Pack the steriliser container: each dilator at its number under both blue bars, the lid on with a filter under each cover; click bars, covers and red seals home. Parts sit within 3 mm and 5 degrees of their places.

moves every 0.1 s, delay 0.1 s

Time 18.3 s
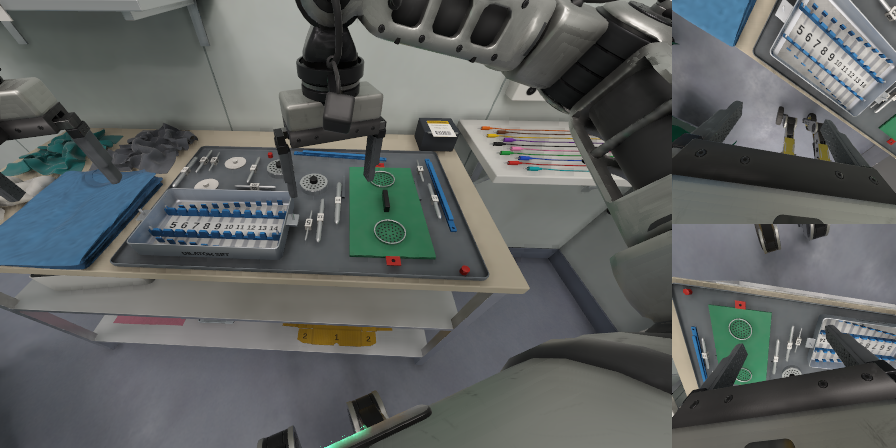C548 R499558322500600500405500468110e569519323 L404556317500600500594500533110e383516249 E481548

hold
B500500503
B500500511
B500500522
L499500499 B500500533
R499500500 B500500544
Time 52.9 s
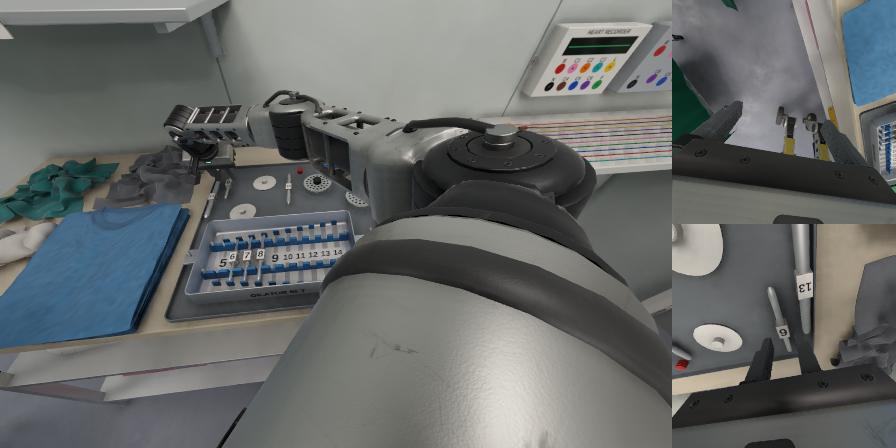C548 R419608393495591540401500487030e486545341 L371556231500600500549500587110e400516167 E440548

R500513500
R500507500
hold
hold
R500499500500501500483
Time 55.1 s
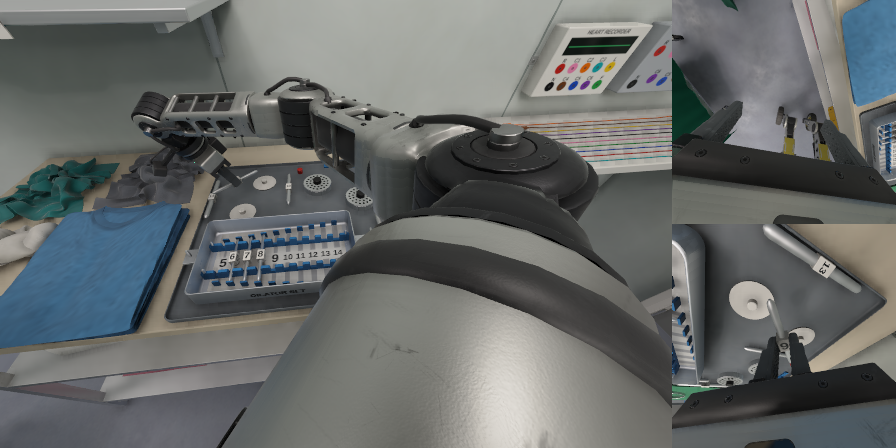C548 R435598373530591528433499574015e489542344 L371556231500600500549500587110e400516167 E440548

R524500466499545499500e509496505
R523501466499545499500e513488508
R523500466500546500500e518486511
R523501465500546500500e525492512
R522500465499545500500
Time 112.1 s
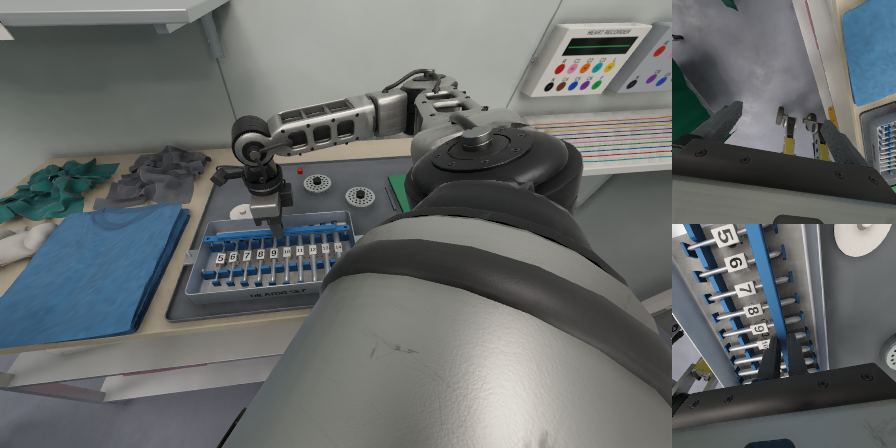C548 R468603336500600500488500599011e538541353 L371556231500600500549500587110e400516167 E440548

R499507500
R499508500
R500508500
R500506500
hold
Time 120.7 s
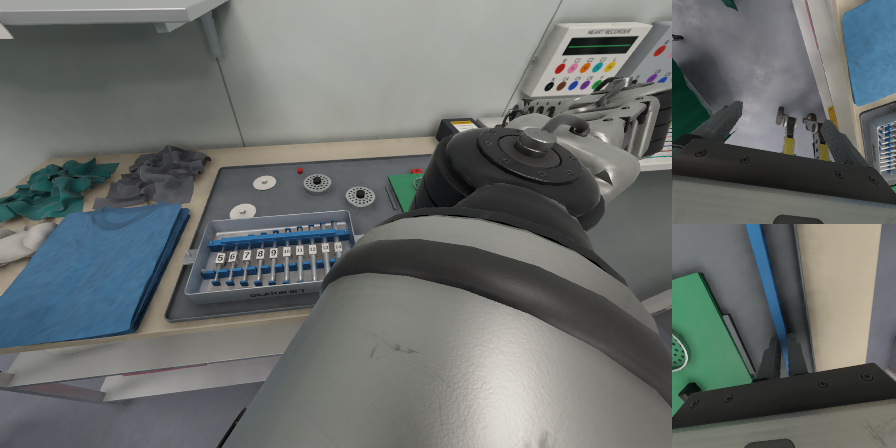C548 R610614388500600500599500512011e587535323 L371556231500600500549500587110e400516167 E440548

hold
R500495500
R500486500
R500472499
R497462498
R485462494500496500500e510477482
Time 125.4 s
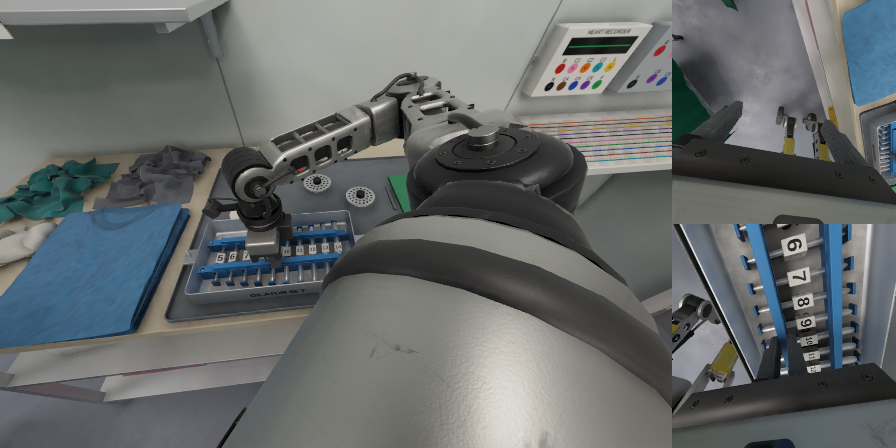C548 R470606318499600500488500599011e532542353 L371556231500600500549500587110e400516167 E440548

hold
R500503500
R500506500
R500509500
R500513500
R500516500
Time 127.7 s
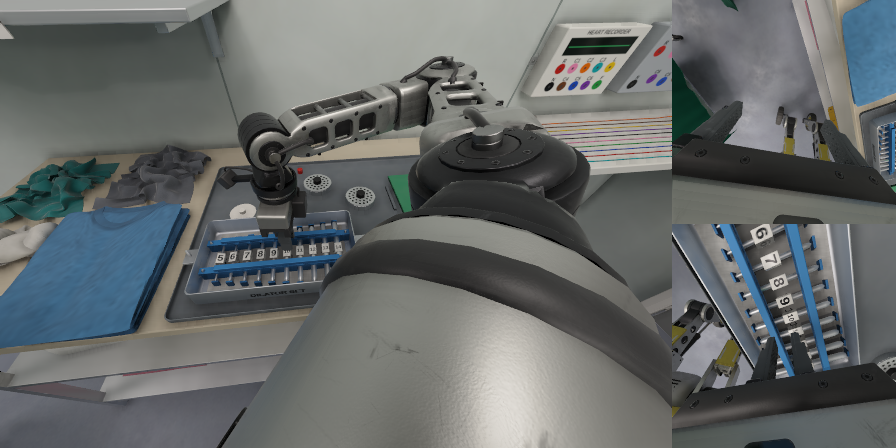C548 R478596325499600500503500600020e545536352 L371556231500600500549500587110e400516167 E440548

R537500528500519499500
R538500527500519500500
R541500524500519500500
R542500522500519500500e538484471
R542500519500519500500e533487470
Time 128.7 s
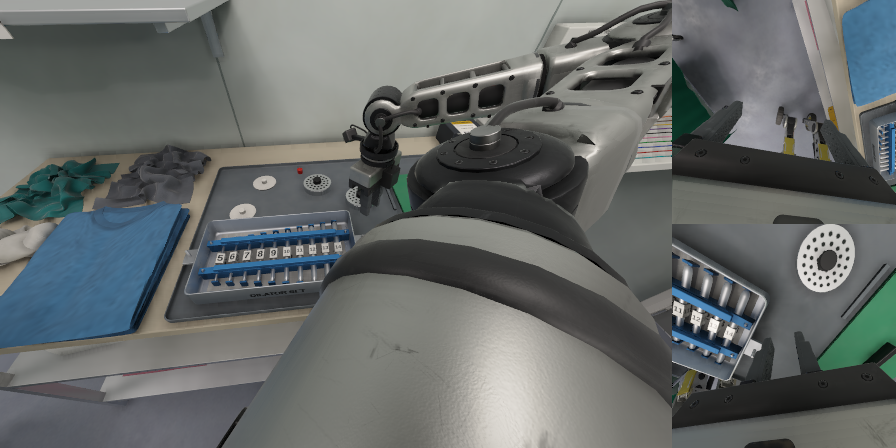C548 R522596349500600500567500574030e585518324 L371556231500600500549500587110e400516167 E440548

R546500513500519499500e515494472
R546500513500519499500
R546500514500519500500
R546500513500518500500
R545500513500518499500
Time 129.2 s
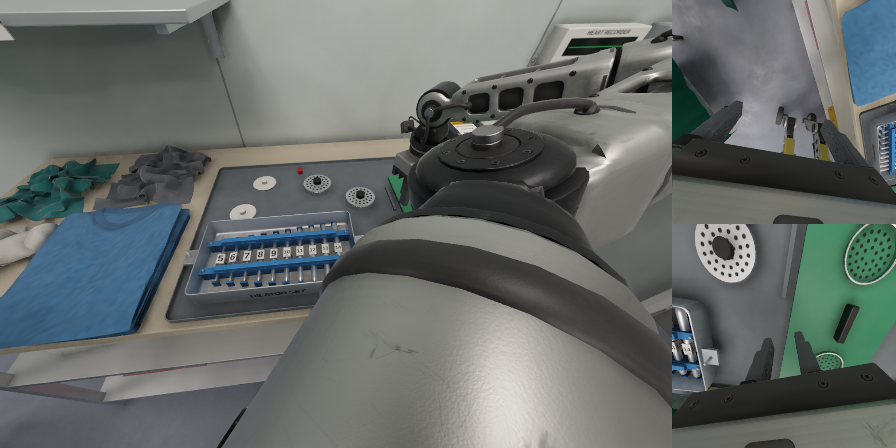C548 R547597357500600500589501545030e593515308 L371556231500600500549500587110e400516167 E440548

R544500513500519499500e505501486
R540502512501517500500
R533506510501514500500
R520510506500509500500
R509512503
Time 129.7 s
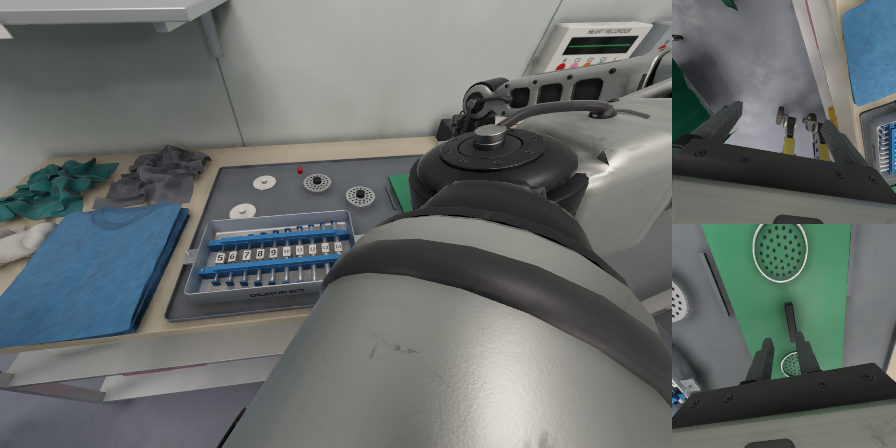C548 R569597363500600500599500515030e596514302 L371556231500600500549500587110e400516167 E440548

R502508501
hold
R500500500
hold
R500501500
R499507500
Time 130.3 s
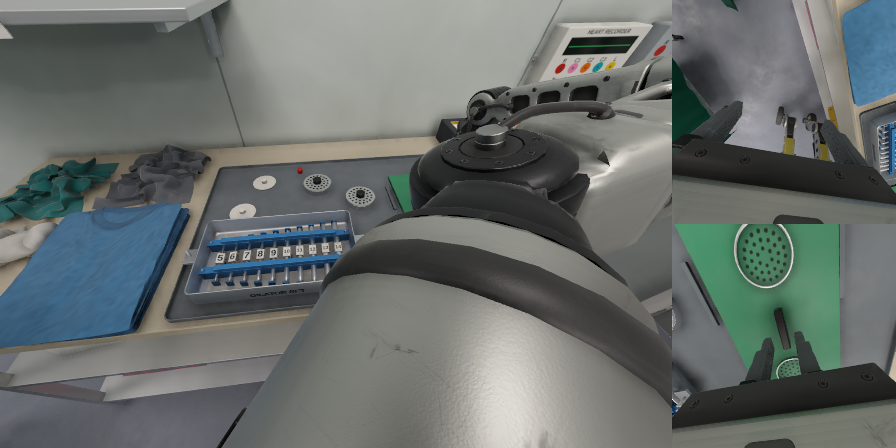C548 R571601364500600500599500512030e595515303 L371556231500600500549500587110e400516167 E440548

R499513500
R499520500500500499500
R500524500e499509508
R500522501e500511506
R500516501
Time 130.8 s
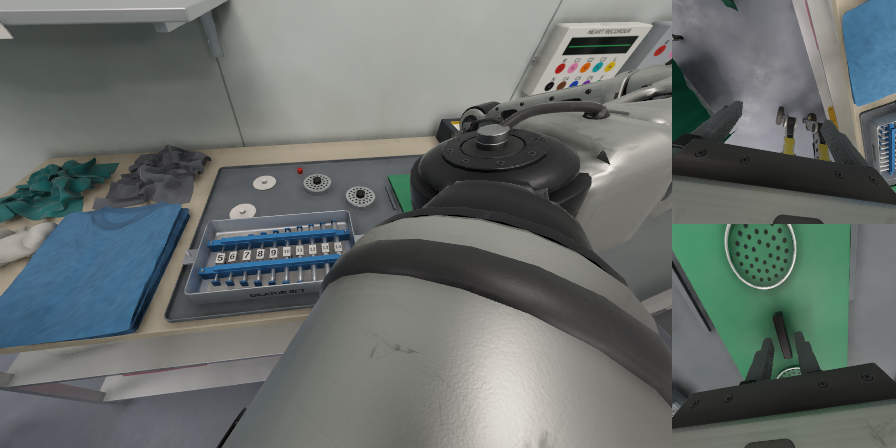C548 R571607364501600500599499512030e595518306 L371556231500600500549500587110e400516167 E440548

R500509500
hold
hold
R500499500500500500470
hold
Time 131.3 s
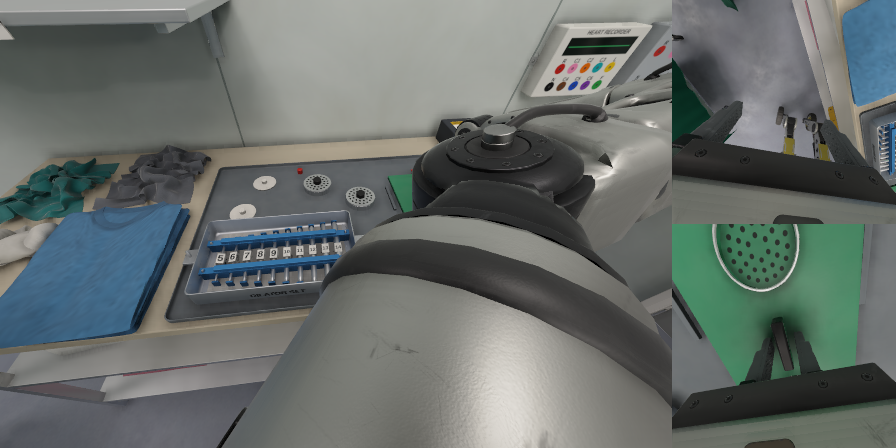C548 R571613364501600500599499512030e595520308 L371556231500600500549500587110e400516167 E440548

hold
hold
hold
hold
hold
hold
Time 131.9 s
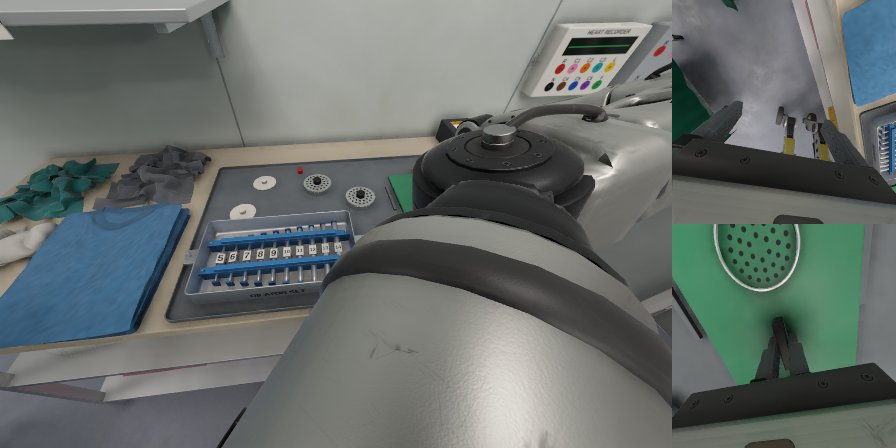C548 R571613364500600500599500512013e595520308 L371556231500600500549500587110e400516167 E440548

R500499500
R500494500
R500486500
R500472500
R498460499
R492455497500497500500e502487486
R484460495500494501500
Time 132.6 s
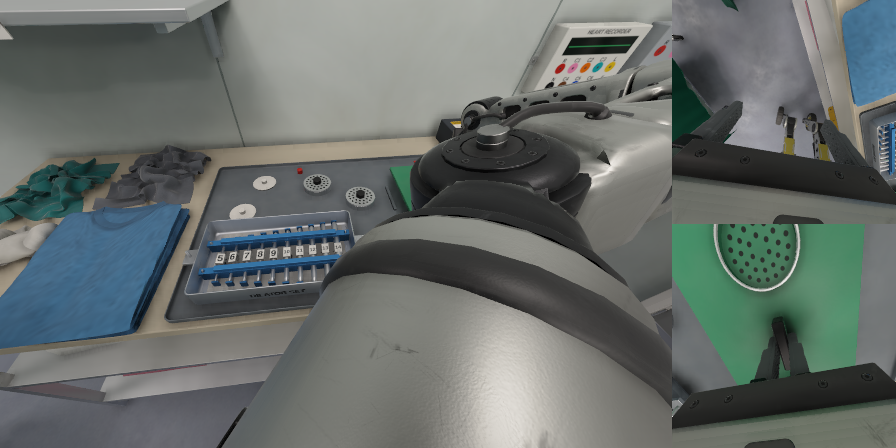C548 R570603364501600500599499512014e595516304 L371556231500600500549500587110e400516167 E440548

R473474491500489502500
R464489488500484501500
R459497486500481501500
R458499486499481502500e497504512
R458499486499482502500e496506515
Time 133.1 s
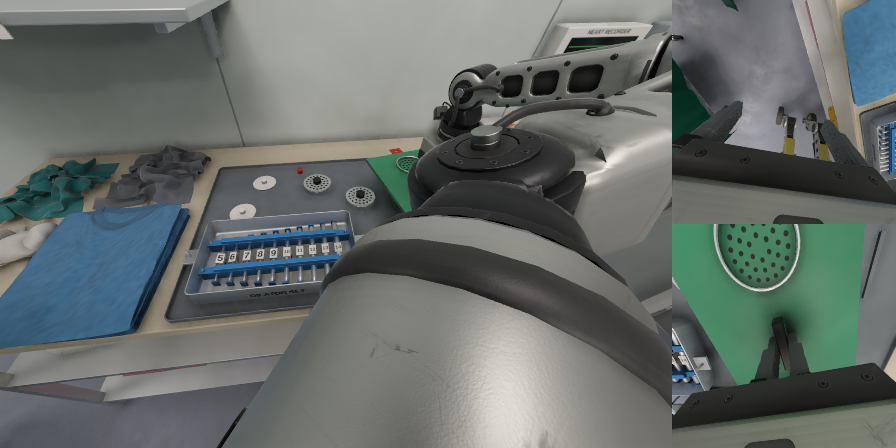C548 R557591359499600500595501532014e595512303 L371556231500600500549500587110e400516167 E440548

R457499486499482502500e494504518
R457499485499482501500e491504522
R457499485499481501500e491507524
R457499486499481502500
R457499486499482502500
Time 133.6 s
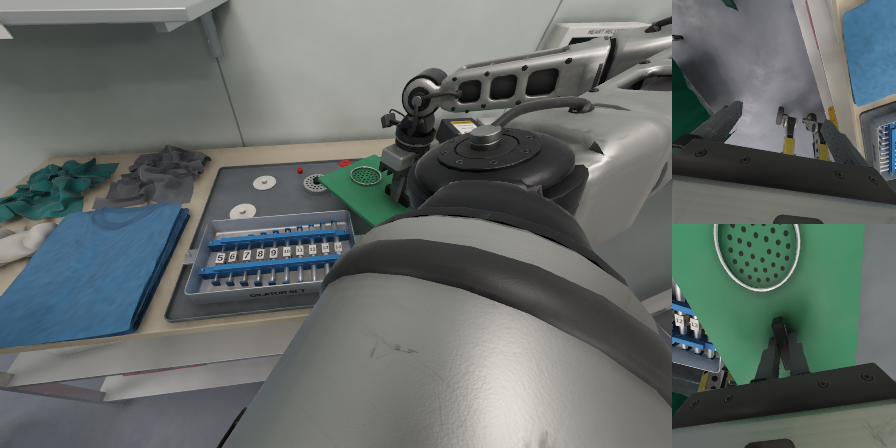C548 R532591351497600497576504565014e591515313 L371556231500600500549500587110e400516167 E440548

R458499485499482501500
R458498485499482501500
R458499485498481501500
R458499485498481501500
R458499486499482501500
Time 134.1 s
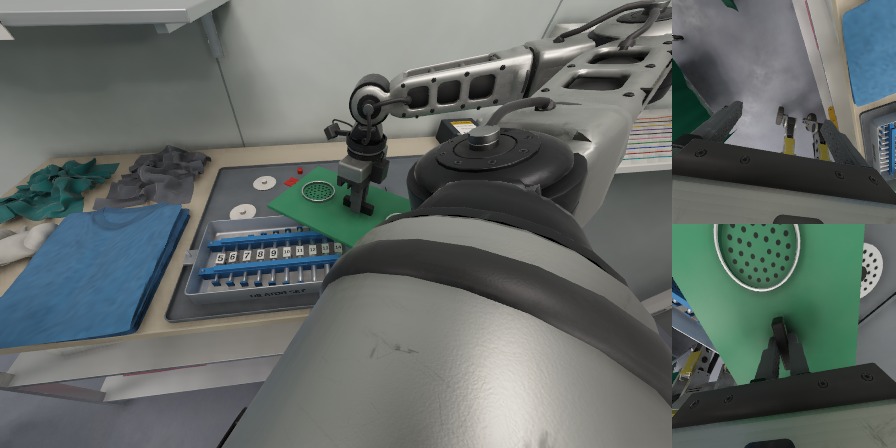C548 R510591343497600494549507587014e580521331 L371556231500600500549500587110e400516167 E440548

R458499486499482501500
R458499485498482501500
R458499485498482501500
R457498486499482501500
R458499486499482501500
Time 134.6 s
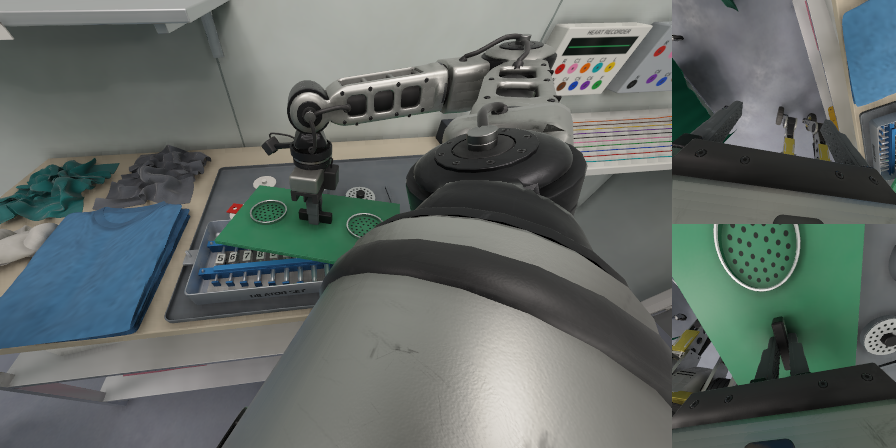C548 R487592335499599490517510598014e559530347 L371556231500600500549500587110e400516167 E440548

R463500487498483501500
R470502489499485500500
R481506493500491500500e477505505
R491510496
R497507499
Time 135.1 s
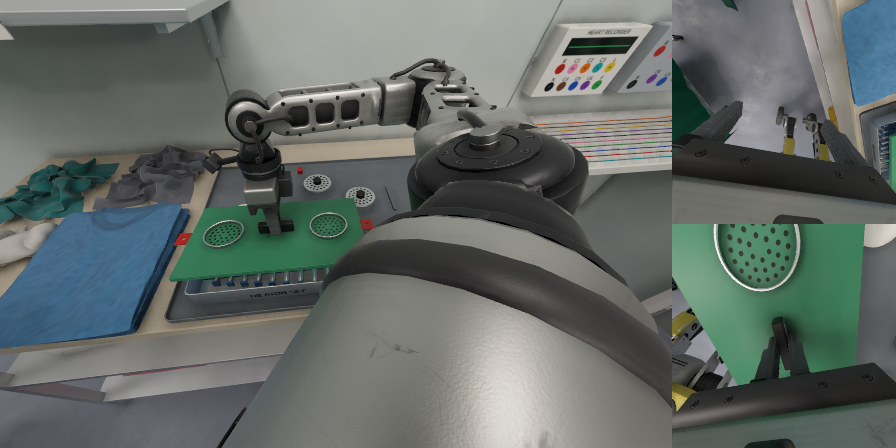C548 R470593328502599488488512599014e538538353 L371556231500600500549500587110e400516167 E440548

R500502500
hold
hold
R500502500
R500506500499500500500
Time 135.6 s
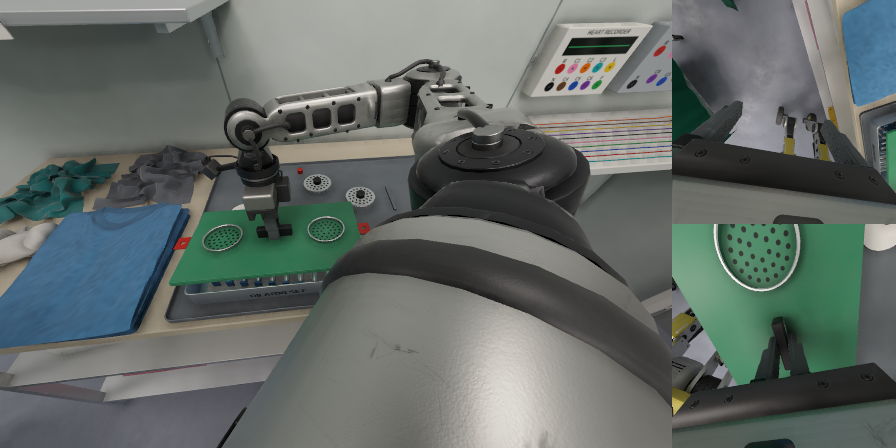C548 R469595328502599488489512599014e538538353 L371556231500600500549500587110e400516167 E440548

R500508499
R500507499
R500504498
R501502496
R500503496503500500500
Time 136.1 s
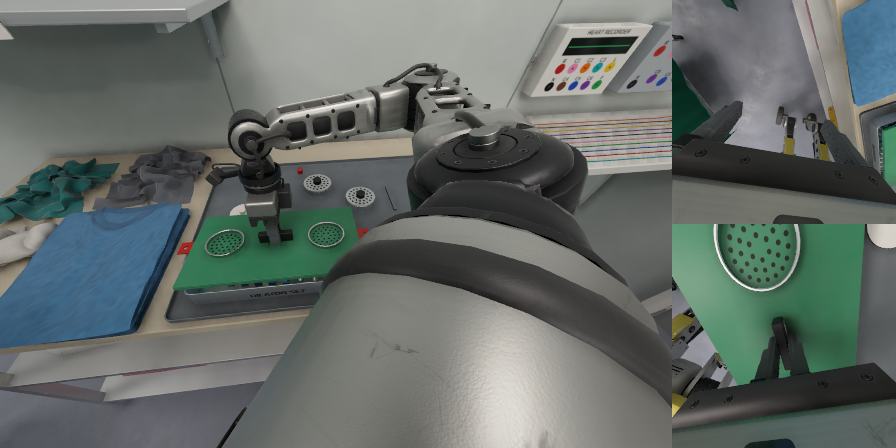C548 R469599328502599488489513599014e538539353 L371556231500600500549500587110e400516167 E440548

R500505497507500501500
R500507499508500501500
R500507500507500501500
hold
hold
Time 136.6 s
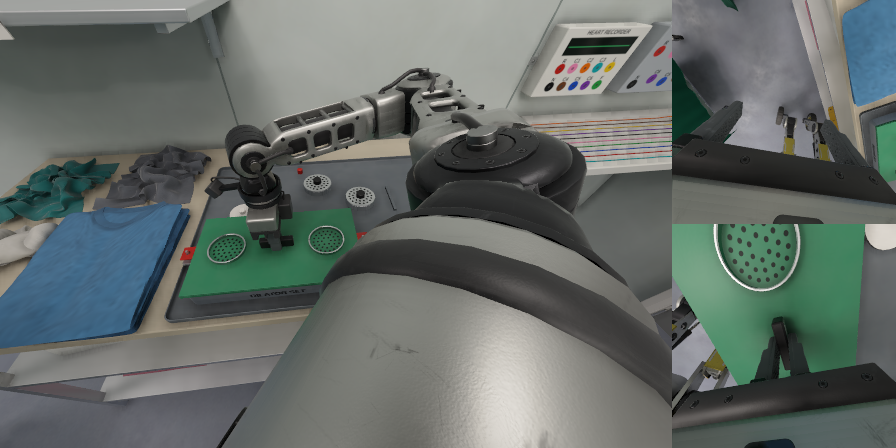C548 R469603327500600499488501599014e536541353 L371556231500600500549500587110e400516167 E440548

hold
R500504500
R500507500
R500510500
R500512500
hold
R501513500
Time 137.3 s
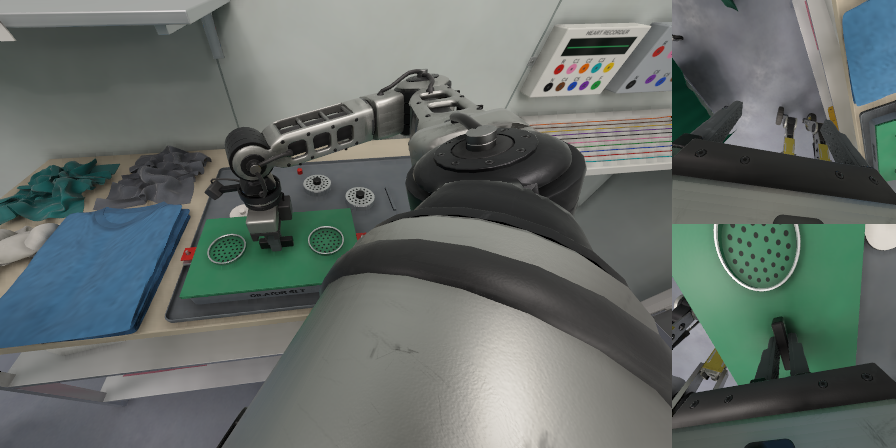C548 R468603327500600500488500599014e535541354 L371556231500600500549500587110e400516167 E440548

R501513500500500500500
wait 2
R501507500
R501504500499500499512
R501503500
R500502500500500500500
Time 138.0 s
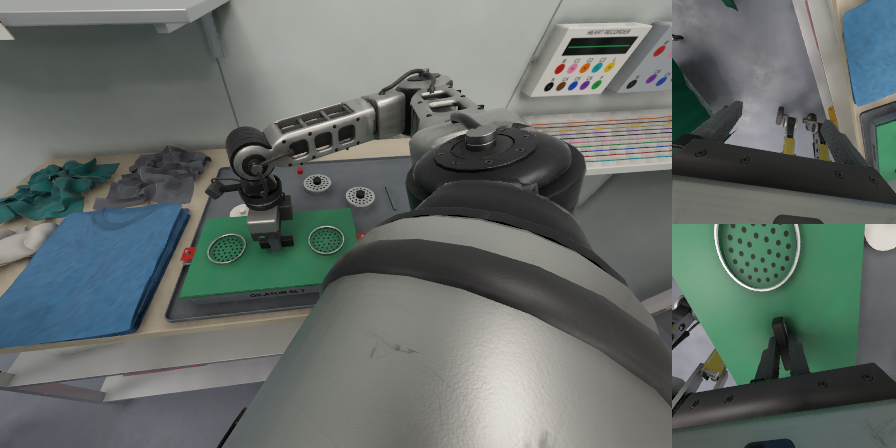C548 R469603327499600500488500599014e536541353 L371556231500600500549500587110e400516167 E440548

hold
R500500499
R500495500
R499488501
R496477504
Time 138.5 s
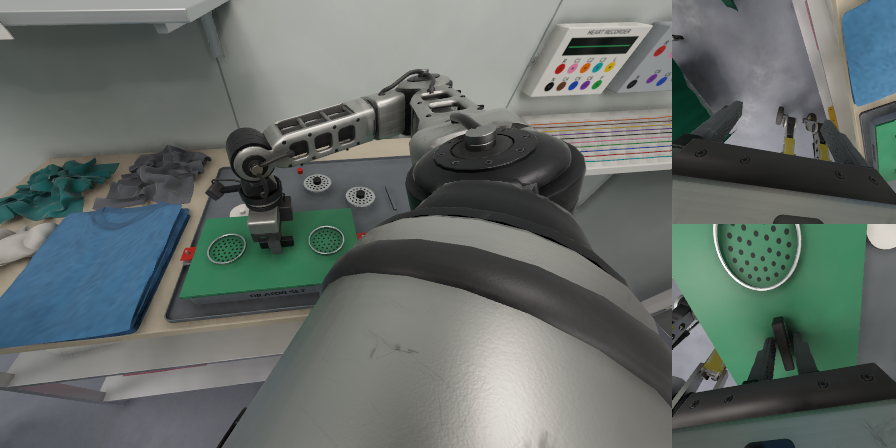C548 R469603327500600500488500599026e536541353 L371556231500600500549500587110e400516167 E440548

R491471510
R481479522
R472490533
R467497539
R466500540500500500506
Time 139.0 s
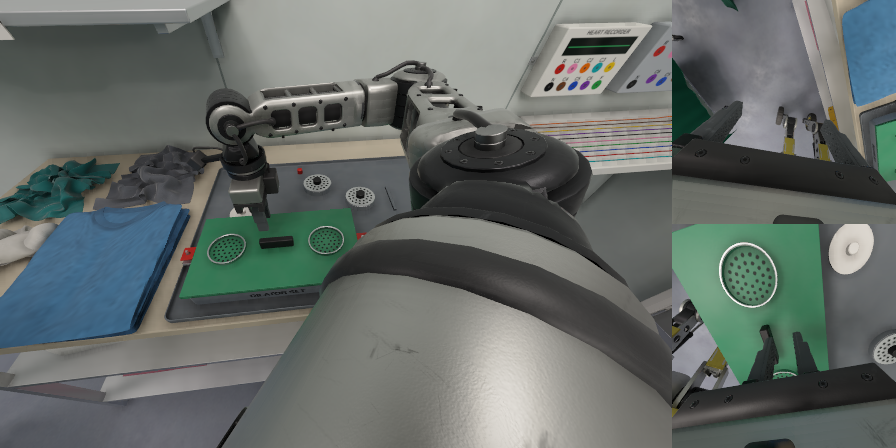C548 R461592336500600500488500599026e531539354 L371556231500600500549500587110e400516167 E440548

R466501540e471498500
R466501540501500500500e469499498
R466503540e467502496
R469509536e467504494
R479521525e476506495
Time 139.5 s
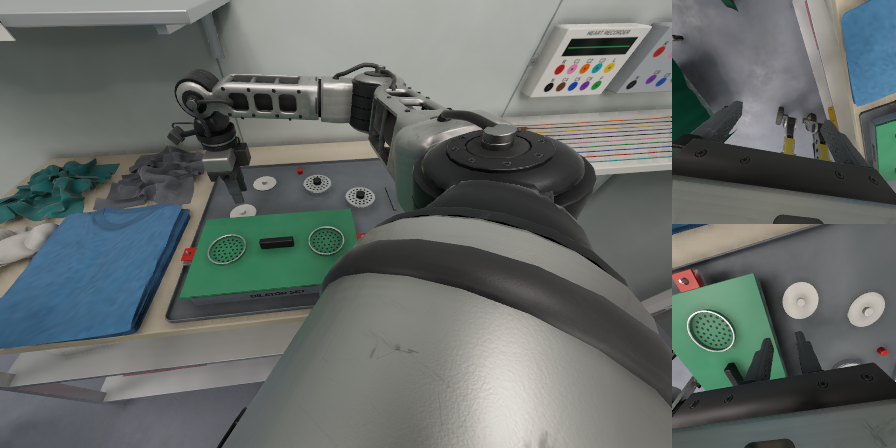C548 R443593357500600499488501599032e515540353 L371556231500600500549500587110e400516167 E440548

R490530513e488510496
R497528505
R499518501
R500509500
hold
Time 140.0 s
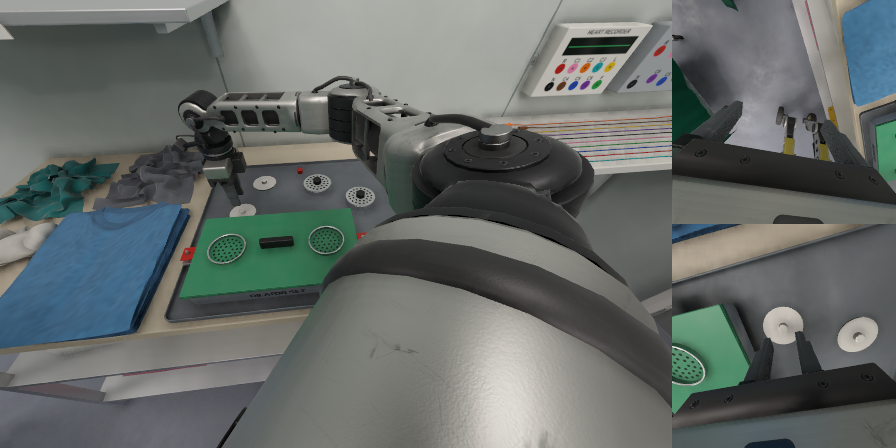C548 R437604364500600500488500599032e508544351 L371556231500600500549500587110e400516167 E440548

R500501500
hold
R500501500
R500505500
R500510499
R499516499
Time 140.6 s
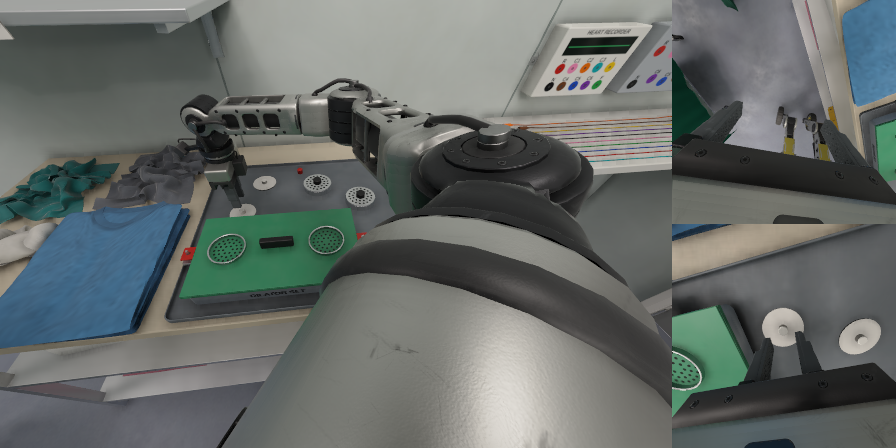C548 R437606364500600500488500599032e508545351 L371556231500600500549500587110e400516167 E440548

R499520500
R500518500
R500513500
R500507500
hold
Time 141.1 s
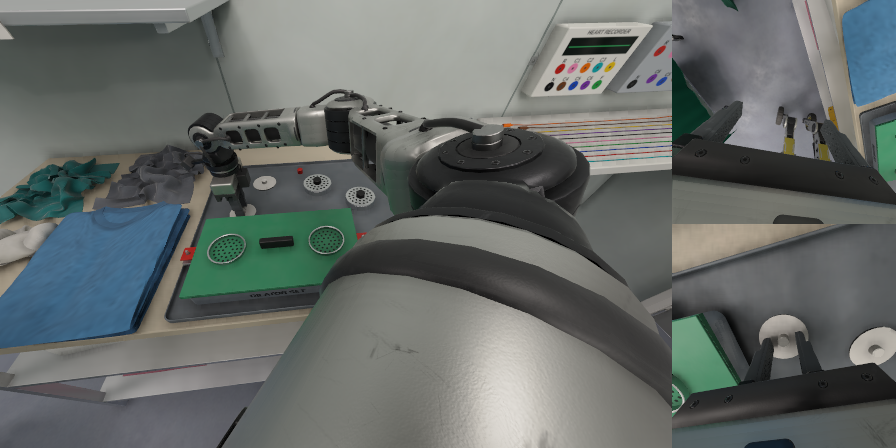C548 R437614364500600500488500599032e507548350 L371556231500600500549500587110e400516167 E440548

R500500500
R500500500500500500468
hold
hold
hold
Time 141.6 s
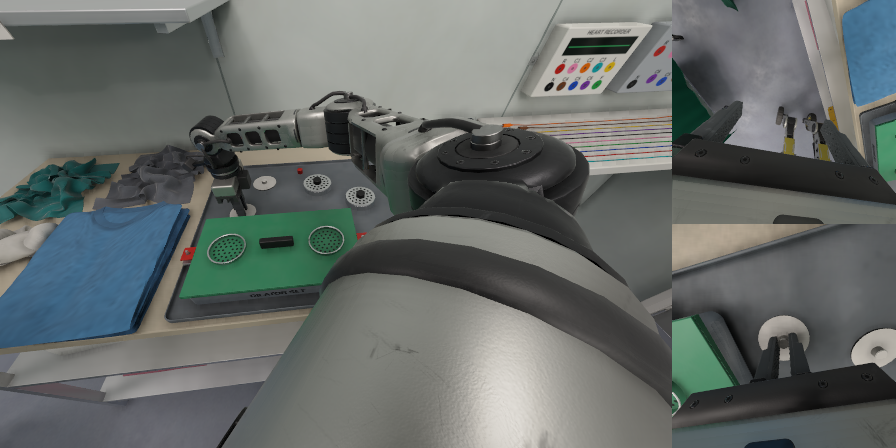C548 R437615364500600500488500599014e507548350 L371556231500600500549500587110e400516167 E440548

R500499500
R500493500
R500485500
R500472500
R500462498
R502456489499502500500
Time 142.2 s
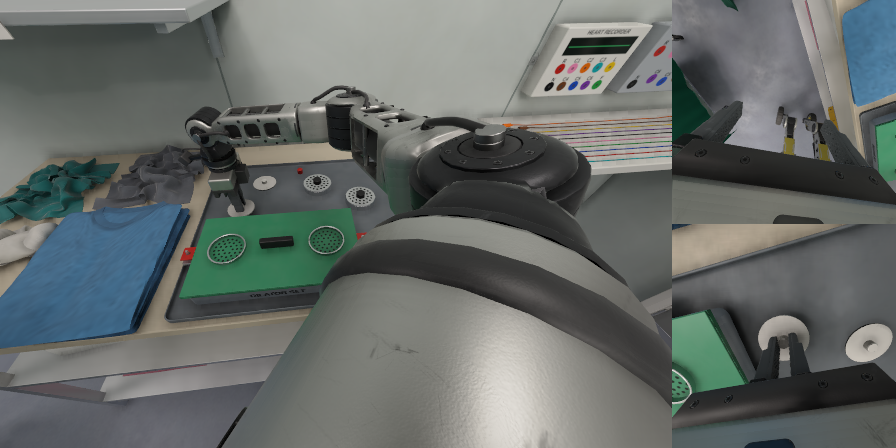C548 R437608363500600500488500599014e507546350 L371556231500600500549500587110e400516167 E440548

R504460477498504499500
R506474462497507498500
R508490450496509497500
R509499445496510497500
R508501446496511497500
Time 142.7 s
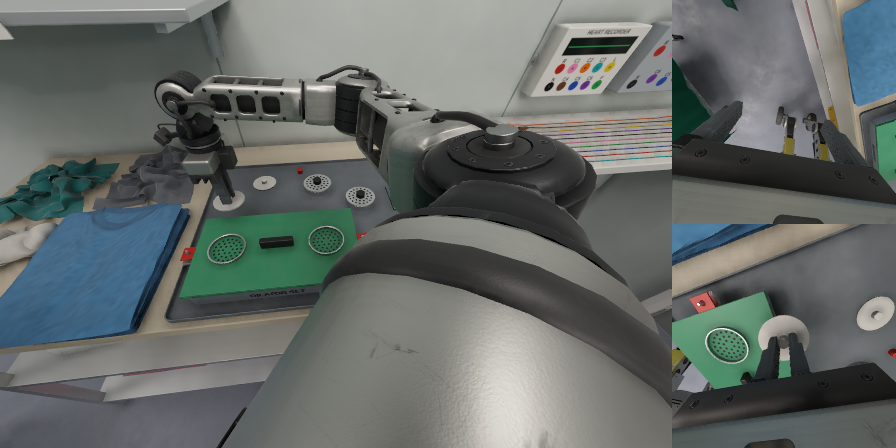C548 R439592348502600496498504600014e510541352 L371556231500600500549500587110e400516167 E440548

R508502449495510497500
R506504455495509498500
R504508471497506499500
R502511487
R500508497
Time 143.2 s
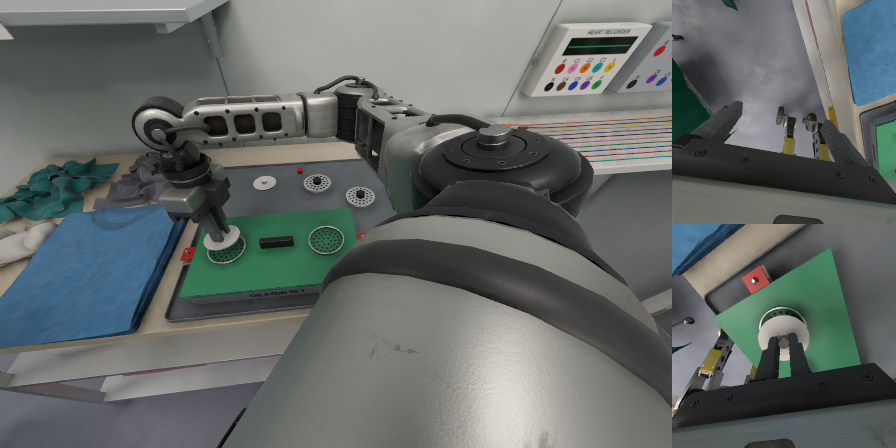C548 R443594324505599489514510598014e509544351 L371556231500600500549500587110e400516167 E440548

hold
R500501500
hold
hold
R500506500
R500511500
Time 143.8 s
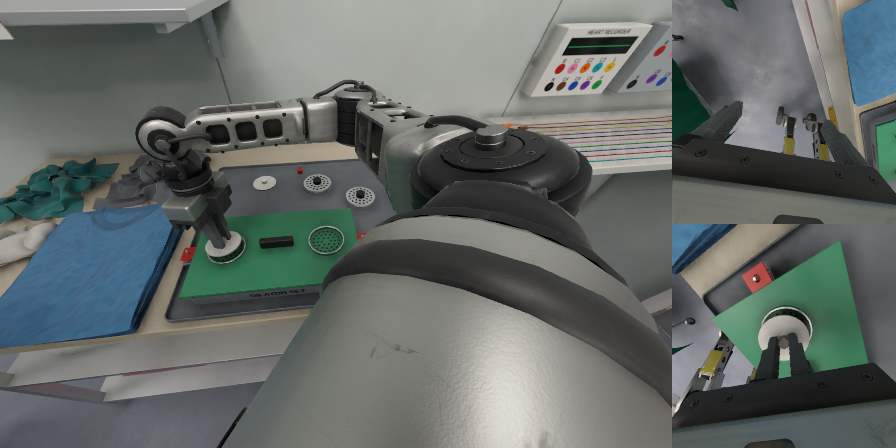C548 R443596323505599489515510598014e509545351 L371556231500600500549500587110e400516167 E440548

R500510501
R500506501
R499503502
R499502503
R499503502503499501500
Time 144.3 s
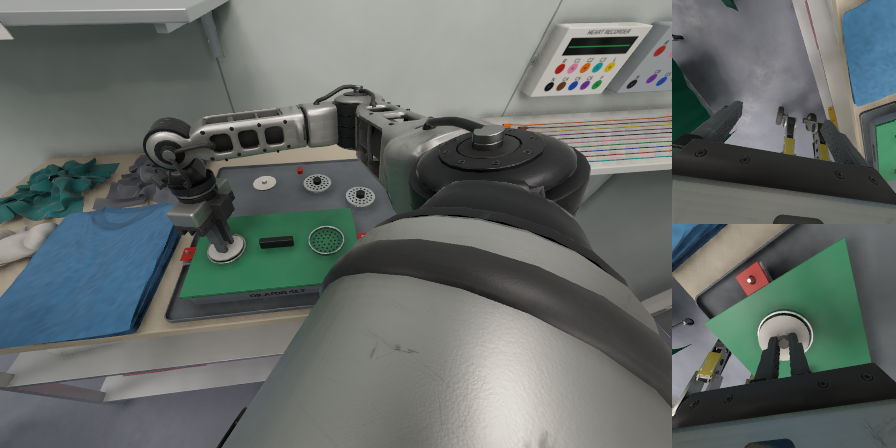C548 R443600324505599489515510598014e510546351 L371556231500600500549500587110e400516167 E440548

R500504500506499502500
R500504500508500503500
R501504499507500503500
R501503499504500502500
R500501500501500501510
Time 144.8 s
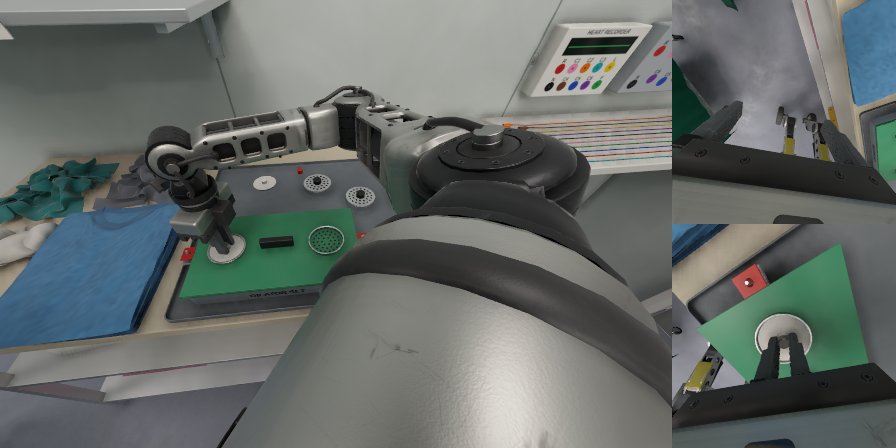C548 R443602324501600499514501599014e510547351 L371556231500600500549500587110e400516167 E440548

hold
hold
hold
R500499500
R500494500
R500487501
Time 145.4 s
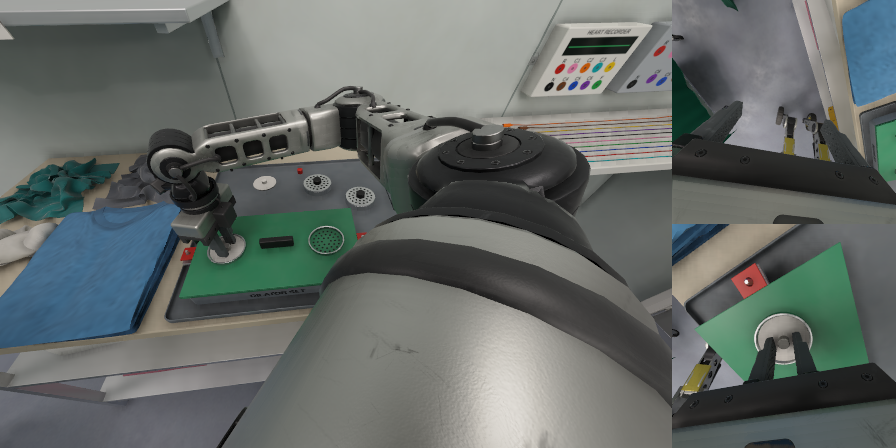C548 R443602324500600500514500599024e510547351 L371556231500600500549500587110e400516167 E440548

R500477506e501487503
R500471514
R501478530500500502500
R502491545500500503500
R502498553501501503500
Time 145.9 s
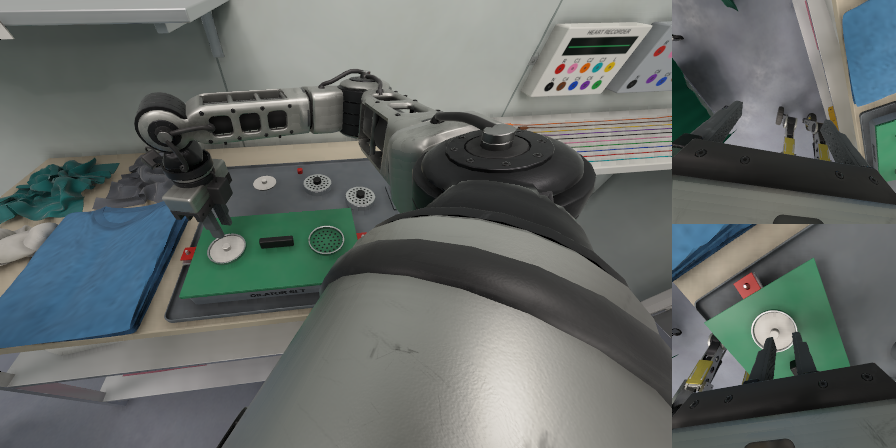C548 R443591331499600500514500599024e513541353 L371556231500600500549500587110e400516167 E440548

R502500553501500503508
R501500553501500503500
R502500553501500503500
R502500553501500503500
R502500553501500503500
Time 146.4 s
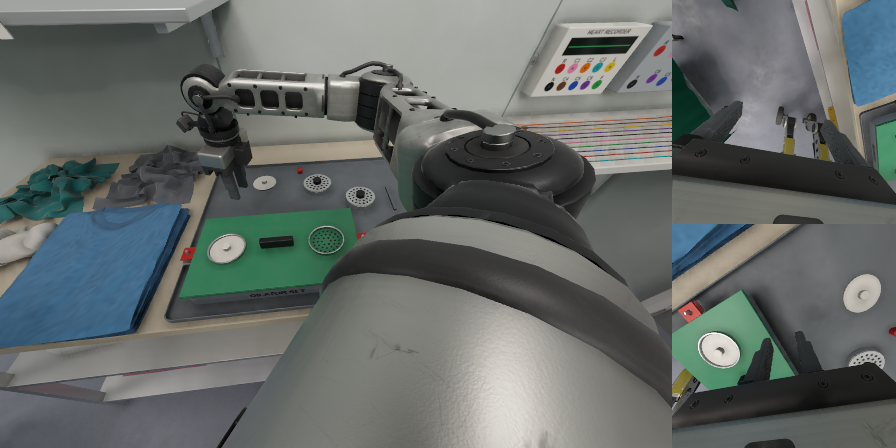C548 R444591359493600501514500599032e519540354 L371556231500600500549500587110e400516167 E440548

R501500553501500503500
R501501552501500503500
R501503551501500503500
R501508548501500503500
R501521532
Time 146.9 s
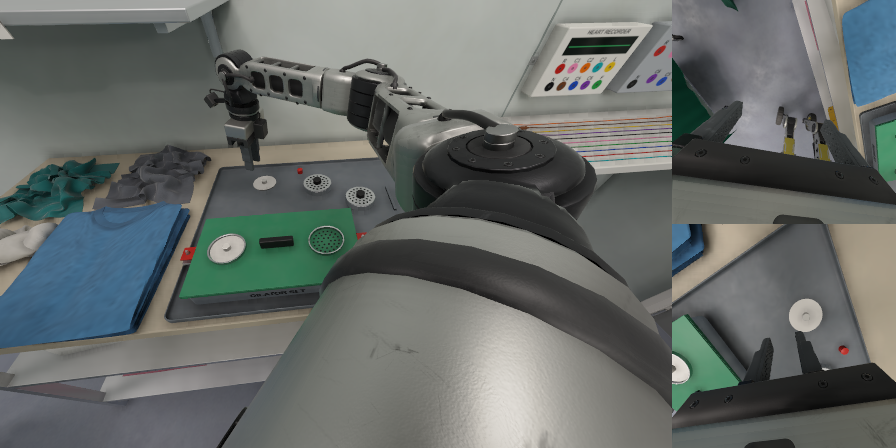C548 R445592387488599501514501599032e515539353 L371556231500600500549500587110e400516167 E440548

R500533515
R499530504
R499519500
R499508499
R500503500
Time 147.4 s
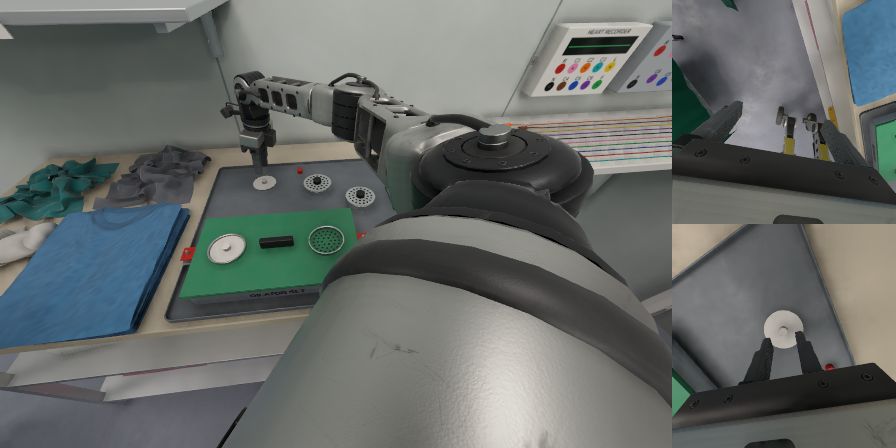C548 R445604396487599502514500599032e509544351 L371556231500600500549500587110e400516167 E440548

hold
hold
R500505499
R499510499
R499516499
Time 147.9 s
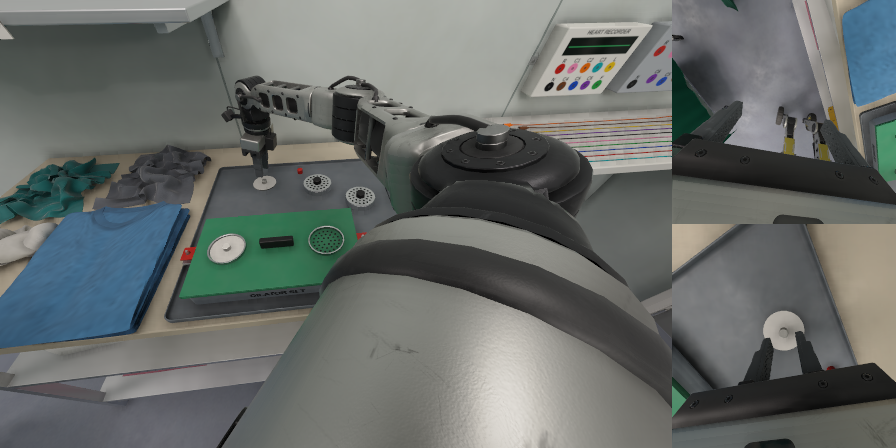C548 R445606396487599502514500599032e509544351 L371556231500600500549500587110e400516167 E440548

R499520500
R500518500
R499513500
R500507500
hold
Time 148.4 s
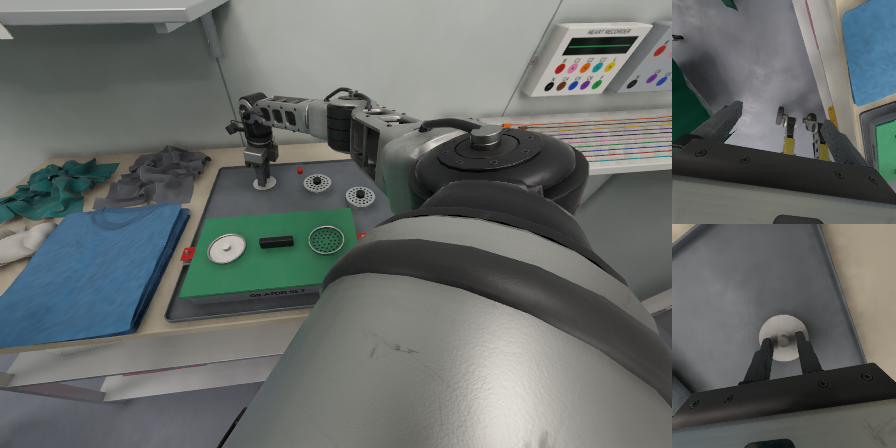C548 R444614396487599502514500599032e507548350 L371556231500600500549500587110e400516167 E440548

hold
R500499500500500500468
hold
hold
R500500500
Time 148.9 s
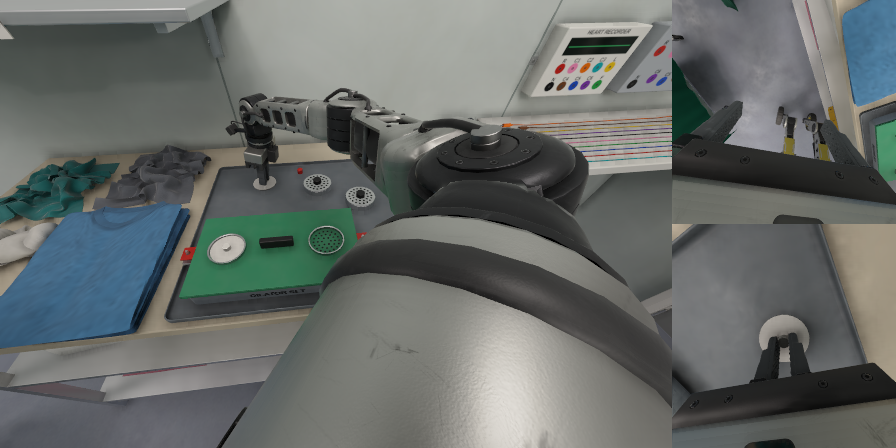C548 R445614396487599502514500599014e507548350 L371556231500600500549500587110e400516167 E440548

R500499500
R500494500
R500485500
R500471500
R501460499
R504455494500498501500
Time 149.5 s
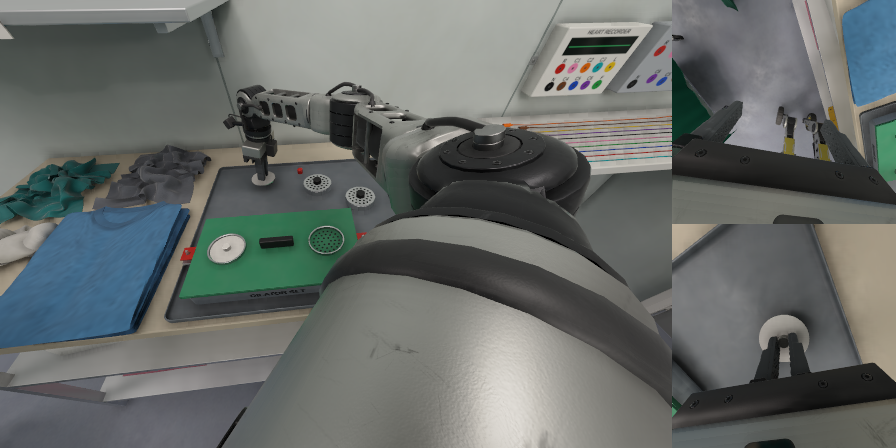C548 R445608396486599502514500599014e509545351 L371556231500600500549500587110e400516167 E440548

R509459487500495501500
R516474479499489500500
R520488472498483500500
R523497468497481501500
R524500466497480501500
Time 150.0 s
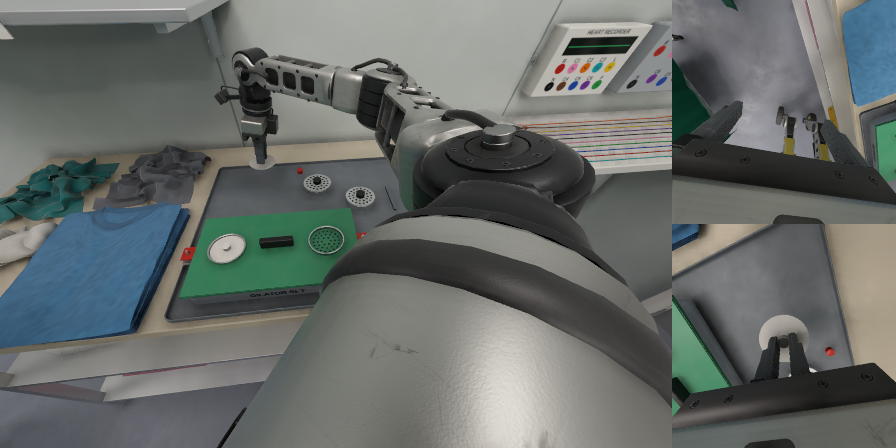C548 R451591388485599499499500600014e522539354 L371556231500600500549500587110e400516167 E440548

R525501465498480501500
R525501465498480501500
R525501466497481500500
R526501466497481500500
R526500465498480500500
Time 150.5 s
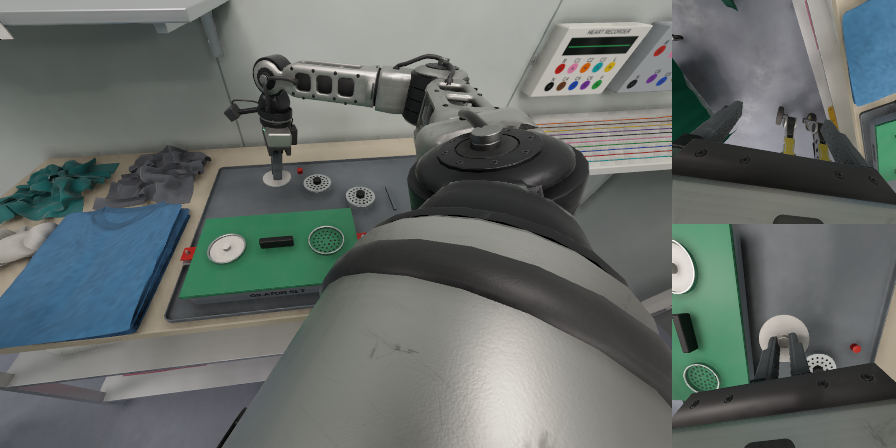C548 R464591370486599491464503593014e541537353 L371556231500600500549500587110e400516167 E440548

R526500465498480500500
R525500466497481500500
R525501466497481499500
R526501466498481499500
R526500466498481499500
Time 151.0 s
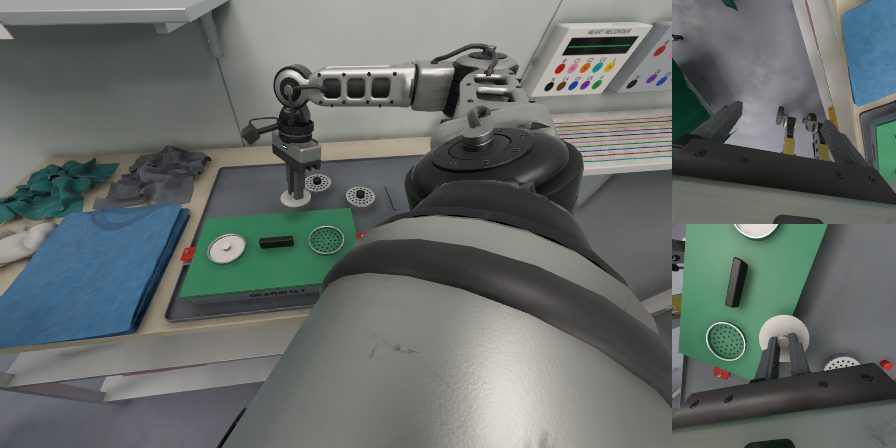C548 R478591351491598483433506574014e555533349 L371556231500600500549500587110e400516167 E440548

R526500467498480500500
R526501467498481499500
R523503471498483499500
R518506477498485499500
R511511485498491499500
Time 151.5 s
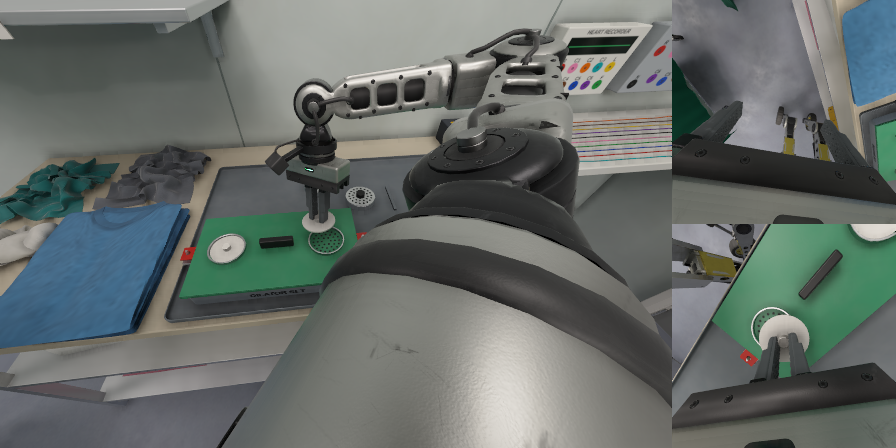C548 R492591334499598478412509546014e564527344 L371556231500600500549500587110e400516167 E440548

R506513493
R502509498500500500500
hold
hold
hold
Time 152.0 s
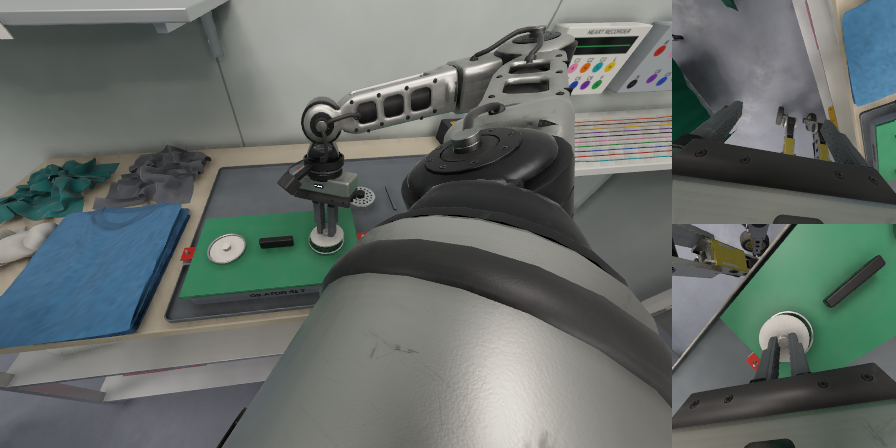C548 R495596330501597477409510539014e565527343 L371556231500600500549500587110e400516167 E440548

hold
hold
R499499501
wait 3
R500506499
R500511499
R500510500
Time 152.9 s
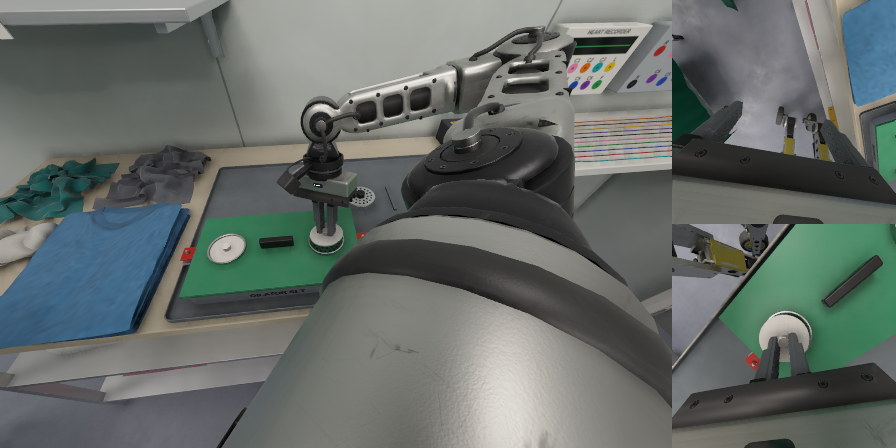C548 R495596330501597477409510539014e565527344 L371556231500600500549500587110e400516167 E440548

R500506500
R499503502
R498502503501500501500
R499502502503500502500
R500503500505500503500
